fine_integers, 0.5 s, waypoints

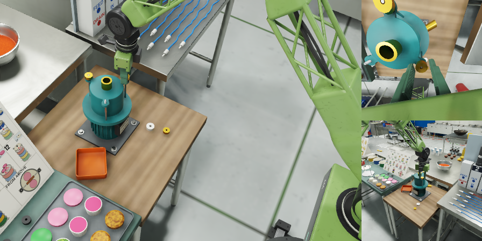R 886 -57 235, 0 0 -100, 32 -95 0, 34. Base. Camera 417 723 1190, 19 -59 -78, -88 -45 12
88585,-5732,23531,-30995,-5015,69,3402,0,0,0

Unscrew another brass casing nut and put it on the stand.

88598,-5721,23506,-30994,-5046,72,2,-1,-11,1
